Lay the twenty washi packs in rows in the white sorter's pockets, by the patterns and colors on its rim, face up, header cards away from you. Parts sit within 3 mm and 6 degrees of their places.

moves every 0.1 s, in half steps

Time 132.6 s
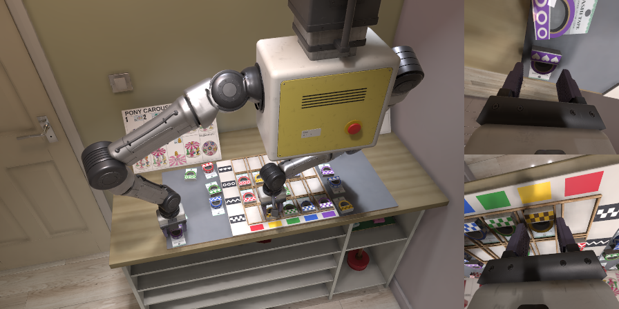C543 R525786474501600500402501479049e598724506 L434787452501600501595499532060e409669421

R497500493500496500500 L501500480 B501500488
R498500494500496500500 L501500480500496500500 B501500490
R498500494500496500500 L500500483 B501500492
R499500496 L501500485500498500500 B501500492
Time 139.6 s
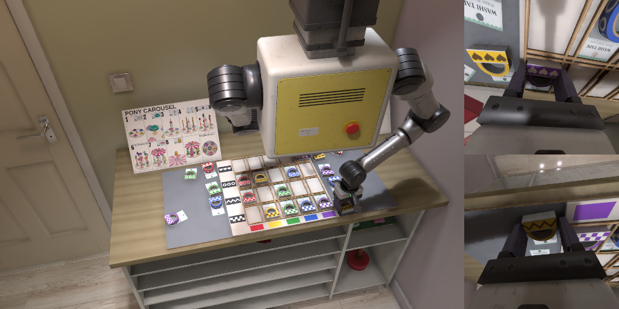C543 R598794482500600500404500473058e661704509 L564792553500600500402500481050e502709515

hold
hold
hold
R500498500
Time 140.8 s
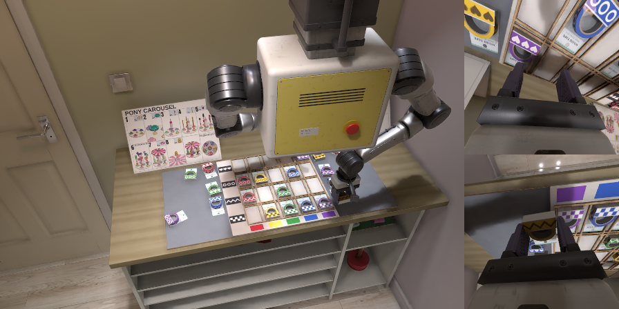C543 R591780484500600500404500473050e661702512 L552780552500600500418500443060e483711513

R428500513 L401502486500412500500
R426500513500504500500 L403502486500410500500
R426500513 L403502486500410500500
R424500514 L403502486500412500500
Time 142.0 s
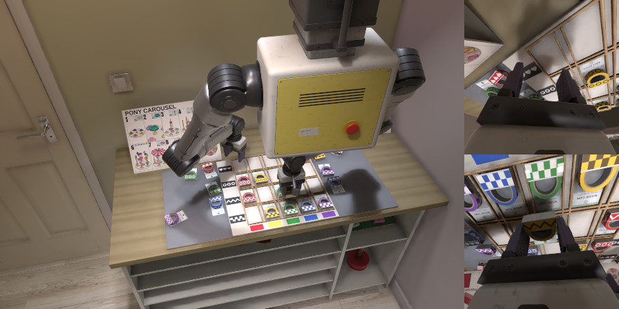C543 R542781493500600500402500478050e618717518 L487782544500600500588500453060e446717475

R426514513500502500500 L403520486500412500500
R428514513 L407520486500414500500e485498461
R436514512501502502500 L419518490501426502500
R448512509 L433514491501438502500
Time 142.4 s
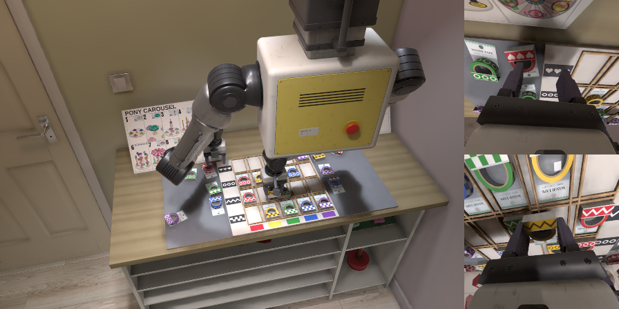C543 R526785496499600500402499480050e603718517 L467786541500600500599500515060e443717466

R466508506502502499500 L457510493500458500500
R481504505 L473508495500474500500
R491502504
R498500501
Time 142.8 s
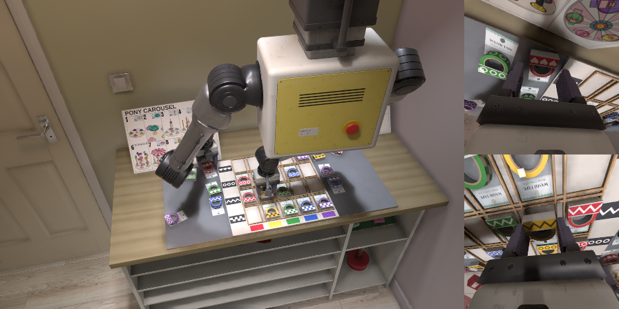C543 R521786497500600500402500480050e598718516 L460787540500600500593500537060e443717463

L500500500
L500500500500500500500
R500502500 L500502500
R500510500 L502510499
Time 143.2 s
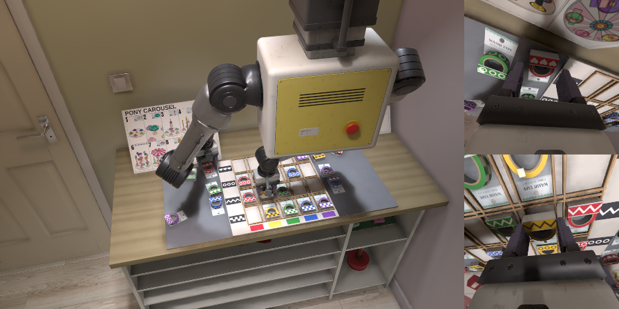C543 R521786497500600500402500480050e598718516 L460788540500600500593500537060e443717463

R501518497498502501500 L502518499
R501520497 L501522502
R500520500 L500522500
R499516503 L500516500
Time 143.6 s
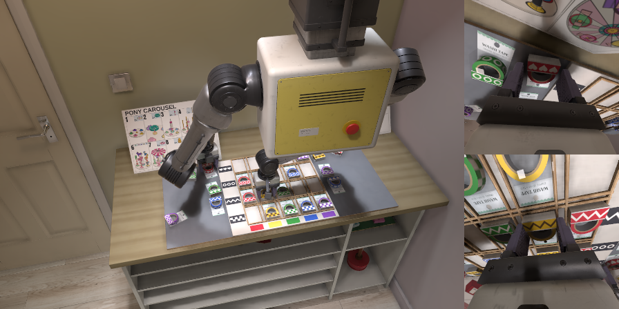C543 R521791497500600499402499481050e597719514 L460792540500600500593500537060e445718464

R500510500500500500510 L500512500500500500490
hold
hold
hold
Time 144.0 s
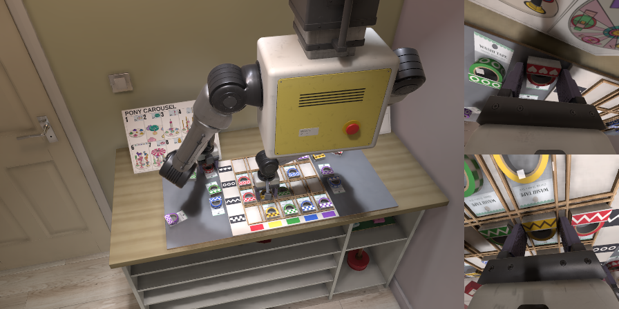C543 R521791497500600499402499481060e597719514 L460794540500600500593500537056e446718465

hold
hold
L500498500
R500488500 L500488500
R501474502 L500474500
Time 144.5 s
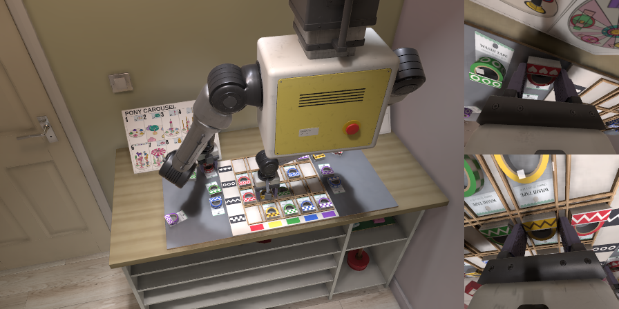C543 R521790497499600499402499481060e597719514 L460792540500600500593500537050e445718464

R506462504500508500500 L500458500500502500500
R514454508500518500500 L502450499500506500500
R526462512500536500500 L508454499500520500500
R539474519500552500500 L515464501500538500500
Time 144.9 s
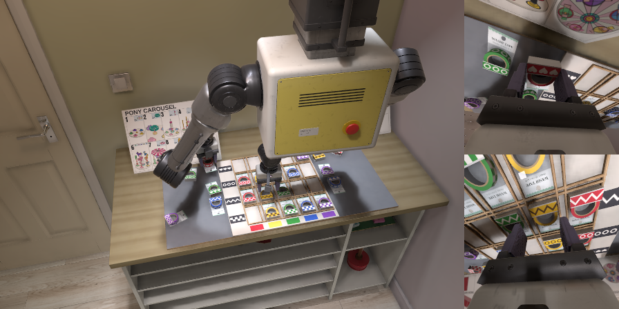C543 R524782499499600500400499496060e603719516 L461783540500600500595500530050e441716463

R552488525500568500500 L522480500498558501500
R558498529500580500500 L528494500498576501500
R563502530499586498500 L530500501500586500500
R563500532499588498500 L534500500500592500500
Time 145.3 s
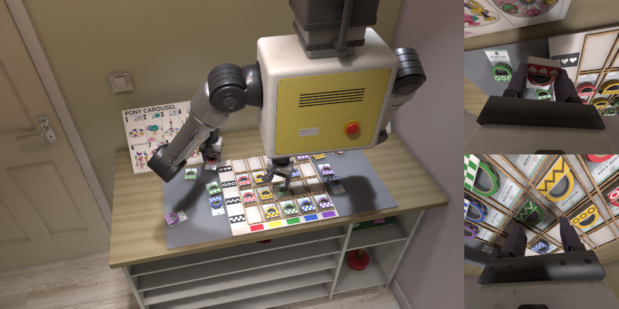C543 R536780505499600500414499552060e617721510 L466780540500600500597500477050e437712467

R563500532500588500500 L534500500500594500500
R563502532502588499500 L534500500500594500500
R563502532502586499500 L534500500499594498500
R561500532500586500500 L534500500499594498500
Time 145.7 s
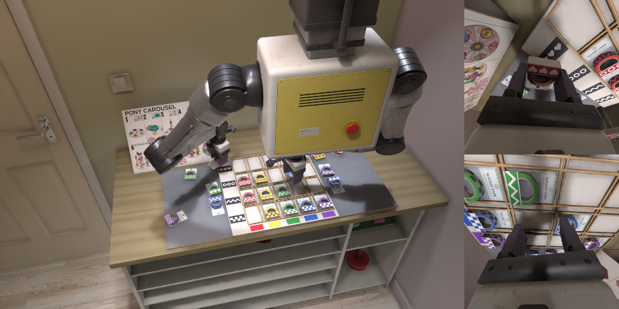C543 R550780512499600501465499594060e631723500 L474780540500600500558500419050e433709473

R563500532500588500500 L534500500500594500500
R563502530500586500500 L534500500500594500500
R563504530500586500500 L534502500500594500500
R562506534500588500500 L534504500500594500500
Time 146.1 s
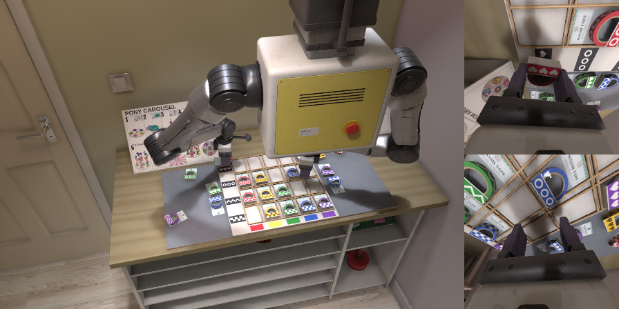C543 R564780518500600500530500595060e640723489 L481780540500600500490500400050e433706480

R561512532500588500500 L534508500500594500500
R563516532499586498500 L532512501500594500500
R563518530499586498500 L534514500500592500500
R559518531502584499500 L534514500499590498500
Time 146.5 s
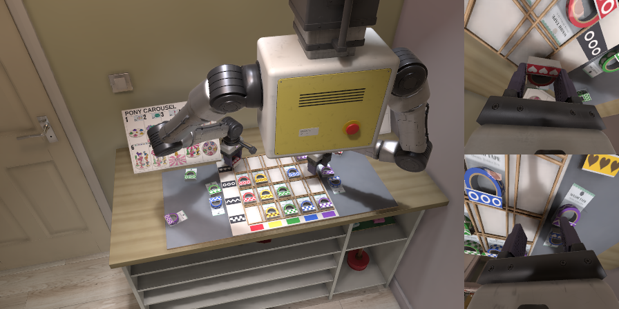C543 R578783526500600500583500556060e644723479 L489783540500600501427500431050e434704488

R553518527502574499500 L530514499498580501500
R543516522500560500500e503500480 L522512500500566500500
R529510515500542500500 L517508500500546500500
R518506508500524500500 L509504501500528500500
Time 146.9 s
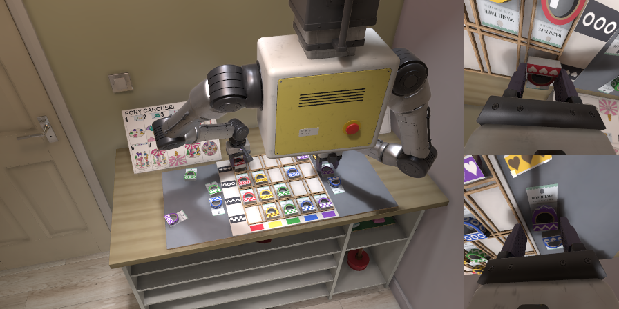C543 R588787530500600500599500513060e644723474 L494786539500600500403500475050e437703494

R508502503500510500500 L504502500500512500500
hold
hold
hold
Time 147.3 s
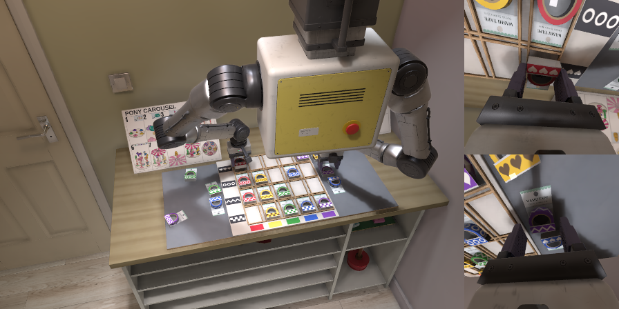C543 R589787531500600500600500508060e644723473 L495786539500600500402500480050e437703494

R498512501 L497510499
R499522503 L497518499
R500524500 L499522498500502500500
R500522500 L502520499
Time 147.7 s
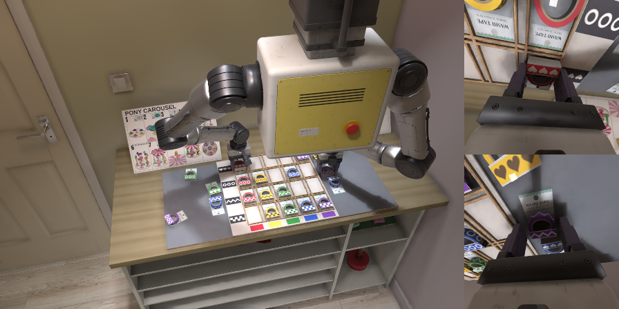C543 R589791531500600500600500508060e643724474 L495790539500600500402500481050e438704494

R500518500 L500516500
R498512501503500501490 L498510501500500500510
hold
R502502499500500500500
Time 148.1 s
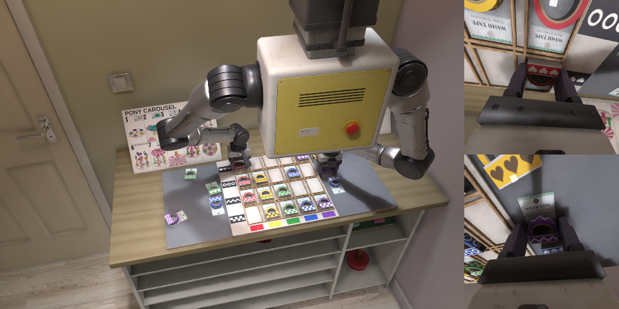C543 R589794531500600501600500508053e642724473 L494791539500600500402500481050e439705494

R502500499
hold
hold
R500498500 L500498500
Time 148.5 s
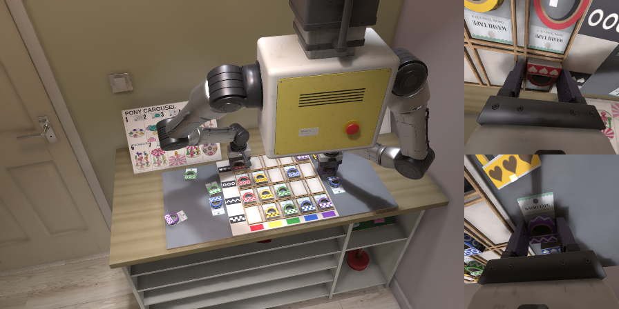C543 R589794531500600501600500508050e642724473 L495791539500600500402500481060e439705494

R500486500 L500488500
R500474500 L499474498
R497460499 L490462491500498500500
R495450493 L481456477500496500500
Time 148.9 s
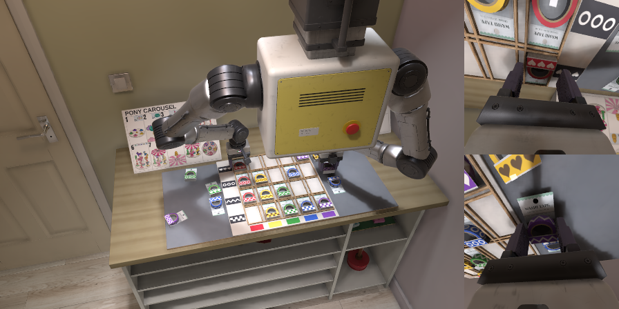C543 R589787531500600501600500508050e644723473 L493785538500600500402500480060e436703493

R485454478500498500500 L462462457500492500500
R476464460500494500500 L447476434500490500500
R460482440500492500500 L429490414500488500500
R451498429500490500500 L421502404500486500500
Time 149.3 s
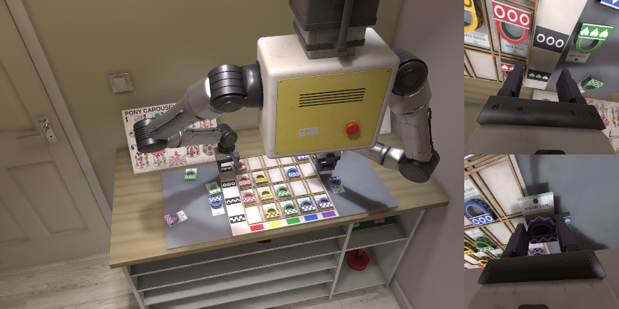C543 R582780521500600501599500513050e644723469 L480780523500600501404500472060e424697482

R451516427498490501500 L425518411498486501500
R458526435500490500500 L440532427497490499500
R472524455 L460532451500492500500
R483518472500496500500 L473524469
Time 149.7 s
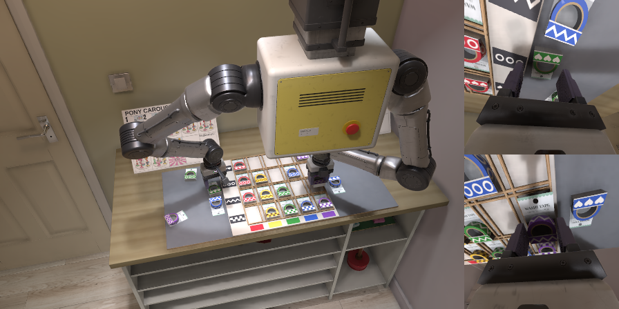C543 R574785508500600501598500519050e640725462 L468786508500600500406500465060e416691470

R494510489 L489512487
L497504497
hold
hold
R501508502 L500510500
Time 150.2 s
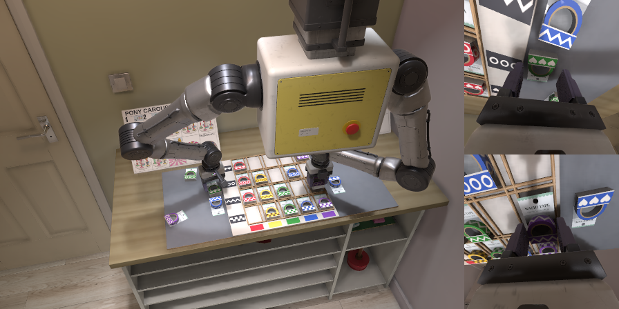C543 R574786508500600501598500520050e639725461 L468787507500600500406500465060e415691469

R499518503498500501500 L503520501
R500522500 L503524501
R500520500 L500524500
R500514500 L500518500
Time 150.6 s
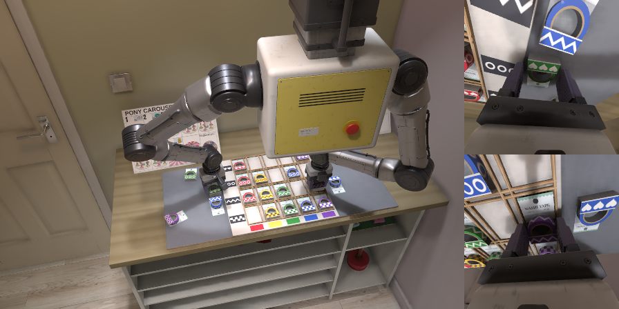C543 R574790508500600500598500520050e638725461 L468792507500600500406500465060e418693470

R498510501500500500510 L500510500500498500489
L501504502
L500502500
hold
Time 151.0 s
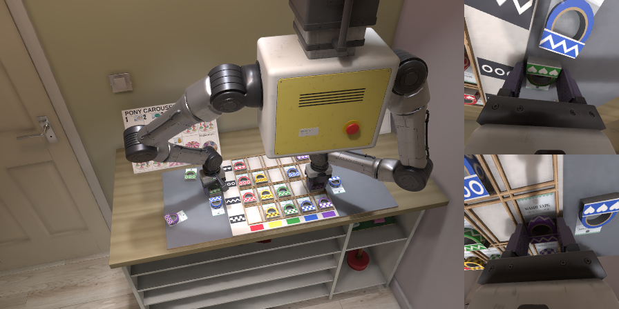C543 R573791508500600500598500519050e638725461 L468794507500600500407500464058e418694470

hold
hold
R500498500 L500498500
R502488499 L500486500
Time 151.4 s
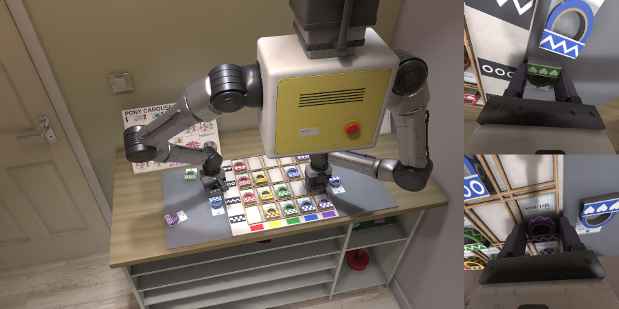C543 R573791508500600500598500520060e638725461 L468793507500600500407500464050e418694470

R502476499 L500474500
R503464501 L503460503
R507458502 L507450506
R514468503e520494507 L523452515500502500500
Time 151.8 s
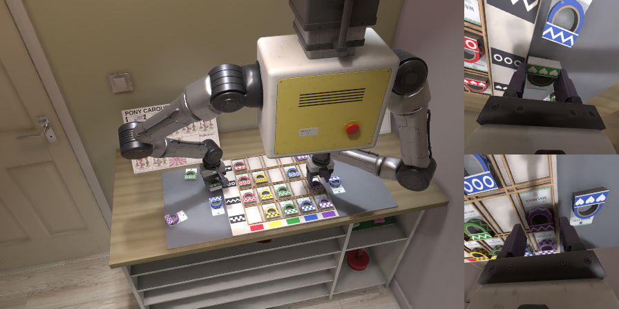C543 R574783508499600500598500520060e640725461 L469784508500600500407500464050e415690469

R521482505 L542464527499504498500
R528492511 L568480545499506498500
R532498511 L587494555500506500500
R534500511 L601500562500508500500
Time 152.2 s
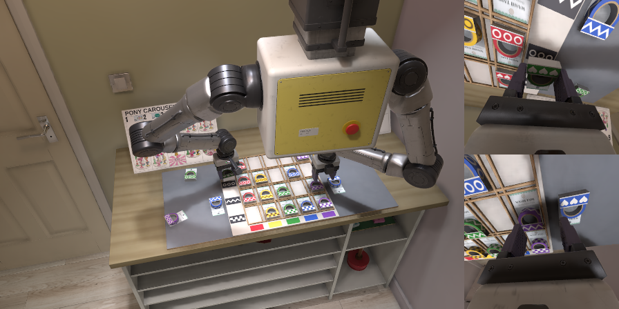C543 R581782510500600500598500519060e645723462 L485780518500600500405500468050e421696477

R534500511 L605502567500508500500
R531502509 L607500568500508500500
R534504511499498498500 L607502568500508500500
R534508511 L607508566500508500500
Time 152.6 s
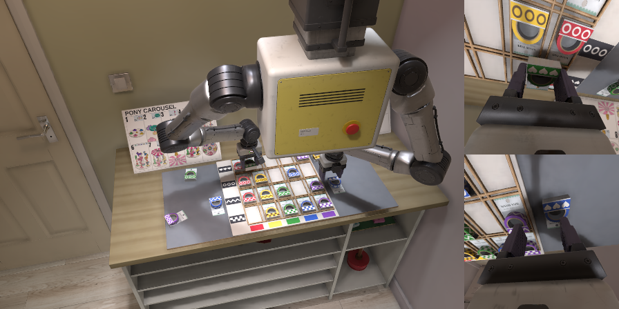C543 R588782512500600500598500520060e650720463 L509781533500600500403500475050e439706492

R531514509 L602516566500508500500
R529520508 L590520558500508500500
R524522506 L573520547500506500500
R515516505 L550516530
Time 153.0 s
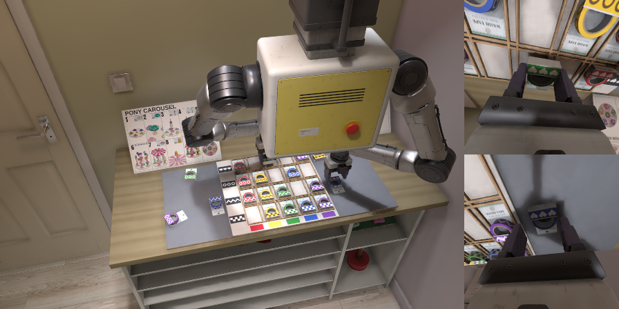C543 R594786514500600500598500520060e654719464 L527785545500600499402500479050e459711504

R509510501 L531508518502502499500
R503504501 L512504508
hold
hold
hold
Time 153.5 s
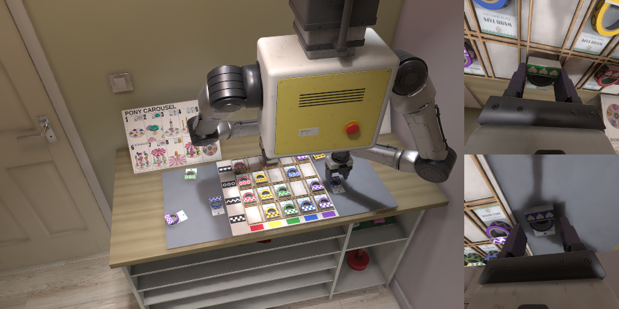C543 R595787514500600500598500520060e654718464 L530786546500600500402500480050e464712506

R499510498 L500508500
R499522498501500502500 L500518500503500501500
R499526498 L500522500
R500524500 L499520498
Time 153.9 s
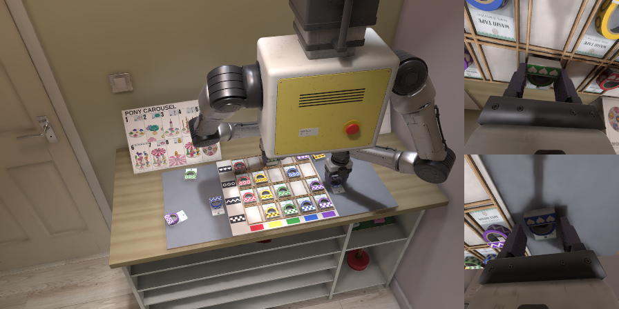C543 R594791514500600500598500520060e653719463 L530789546500600501402500480050e465713506

R500518500 L498516501
R500512500500500500489 L500510500500500500510
hold
hold
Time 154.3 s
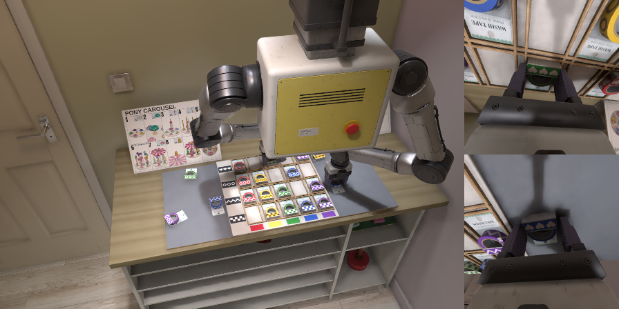C543 R595794514500600500598500520059e652719464 L530791546500600501402500480050e466713505

R500500500
hold
hold
R500498500 L500498500
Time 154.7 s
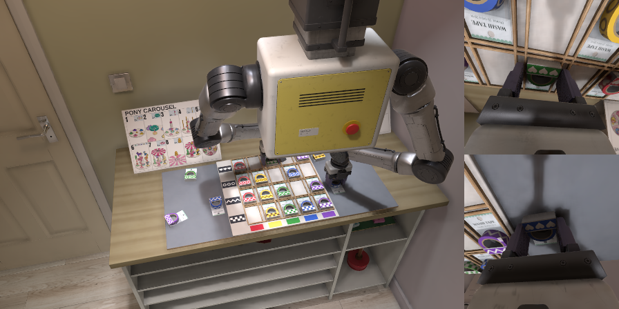C543 R594794514500600500598500520050e652719464 L530791546500600501402500480060e466713505

R500488500 L500488500
R500474500 L498476501500498500500
R498458501500498500500 L492462501500492500500
R497450503500494500500 L482454498500484500500
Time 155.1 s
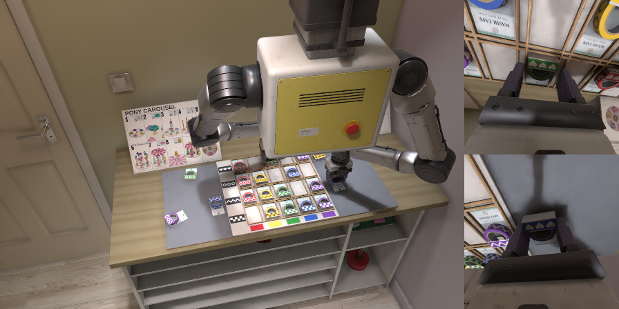C543 R594788514500600500598500521050e654718463 L529786546500600501403500478060e463712506

R490452508500480500500 L466460494500468500500
R480462514500464500500 L449476489500452500500
R470478522500446500500 L433488487500436500500
R462492529500430500500 L423496484499426498500
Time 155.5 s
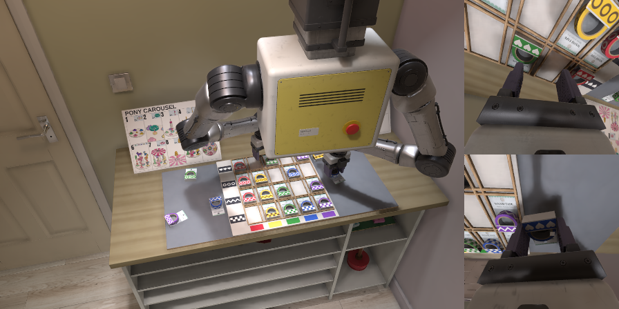C543 R590780517500600500589500546050e656718470 L518780544500600501416500446060e454712499

R457500533500418500500 L418500482500420500500
R453502535500412500500 L416502483498420501500
R453500535500412500500 L417502484500420500500
R453498535500412500500 L417500484500420500500e463500437
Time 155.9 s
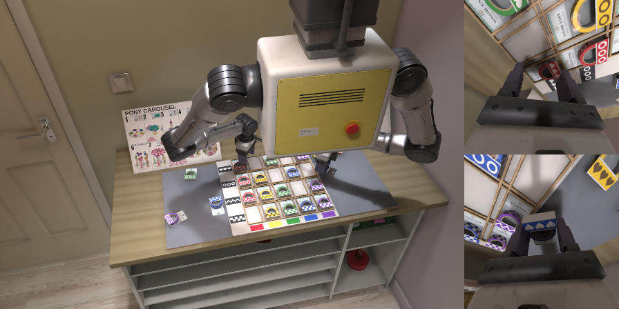C543 R581780525500600500543500590050e652718487 L500780541500600500462500407060e443712487

R453500535500412500500 L418500482500420500500
R453500535500412500500 L418502482500420500500
R451500536500412500500 L417500484500420500500
R453500535500412500500 L417500484500420500500
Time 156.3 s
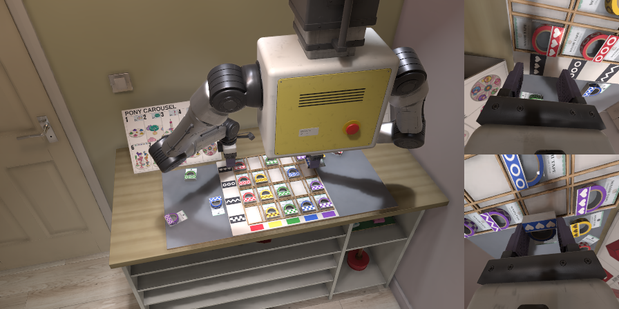C543 R570780532500600500478500598050e645716504 L482780537500600500522500403060e436711474

R453502535498410501500 L417504484500420500500
R453504535498410501500 L416508483500420500500
R451506536500412500500 L418512482500420500500
R453510535500412500500 L418514482500420500500
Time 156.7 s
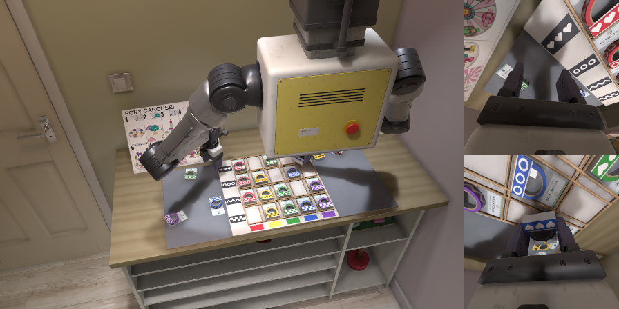C543 R560781540500600500421501562050e635713518 L464782534500600500575500433060e431709463

R455514534500412500500 L419518484500422500500
R455516534501414502500 L420520486501424502500
R459514528501424502500 L430518486501432502500
R469510525500438500500 L444516487500444500500
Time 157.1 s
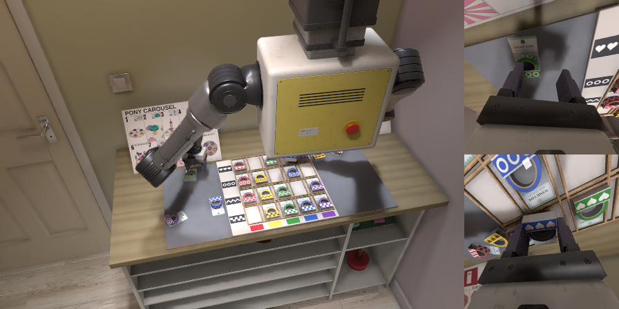C543 R550785547500600500400500503050e624708529 L447786530500600500599500484060e430708456

R479506517500458500500 L462512491500462500500
R486504509500474500500 L477506496500478500500
R495502504500488500500 L490502497500490500500
hold
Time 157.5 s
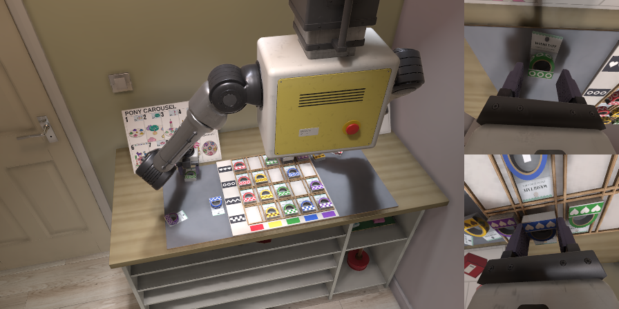C543 R547786550500600500402500481050e619707532 L441787529500600500600500505060e431709454

hold
R500500500
R500502500 L500502500
R500510500 L501512502
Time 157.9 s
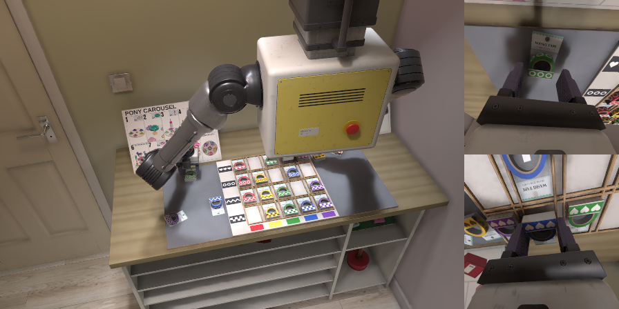C543 R547786550500600500402500481050e619707532 L441788529500600500600500504060e431709454

R500520500 L501522504498498501500
R500524500 L503526501
R500522500 L502524499
R499516498 L500518500
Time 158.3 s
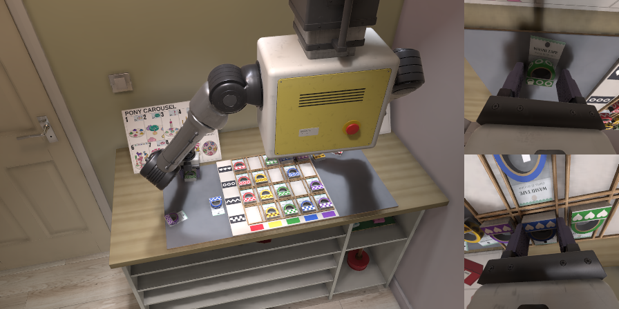C543 R547791550500600500402500481050e617708530 L441793529500600499600500505060e433711456

R501510497500500500508 L498510501501500502490
R500506500 L501504502
R500502500 L500502500
hold
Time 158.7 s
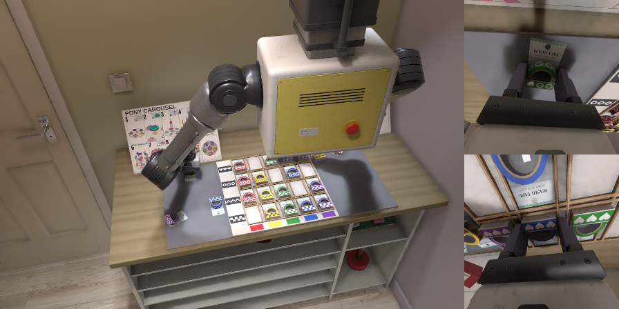C543 R547792550500600500402500481058e617708530 L441794529499600499600501505051e434711457

hold
hold
R500498500 L500498500
R500488500 L500488500
R501474502 L500474500
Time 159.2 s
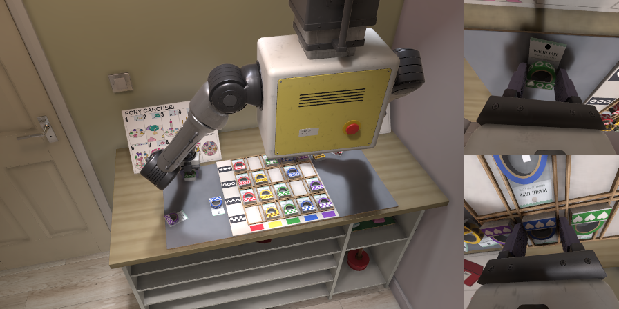C543 R547790550500600500402500481058e617708530 L441792529499600500600501505050e434711456

R505460502 L504458500
R511454502 L511448500
R520460503500498500500 L529452498
R530472506500496500500 L554464496499498498500
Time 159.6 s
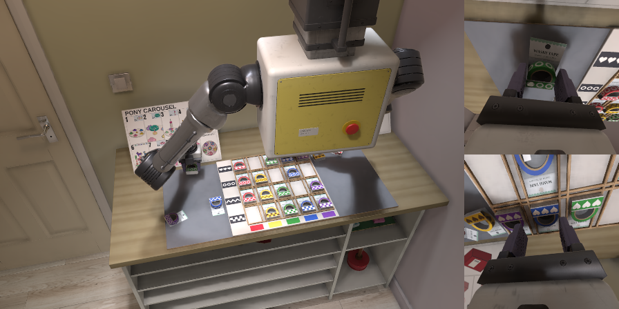C543 R550781550500600500402500480058e623705533 L445782529499600500600501506050e430708454

R541486506 L586480495499496498500
R546496508500496500500 L611494494500494500500
R548502509500494500500 L628500492500494500500
R550502507 L635502494500494500500
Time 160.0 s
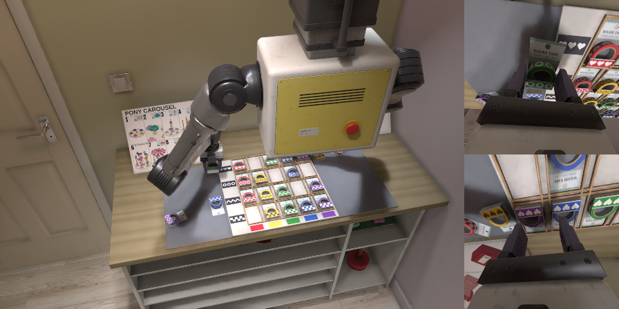C543 R560780552500600500403500476058e632702533 L470780527499600500600501510050e439715453

R548500508500496500500 L635500494500494500500
R548500509500496500500 L636500493500494500500
R548502509500496500500 L635504494500494500500
R550508509500496500500 L636506493500494500500
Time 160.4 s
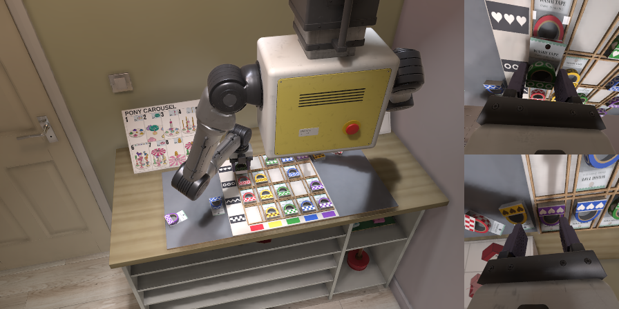C543 R571781554500600500404500474058e640700532 L500781526499600500599501515050e456724456

R548516508500494500500 L636512491500494500500
R546522508 L629518491499494498500
R541524508500496500500 L613518493499496498500
R534522504 L595518496500496500500
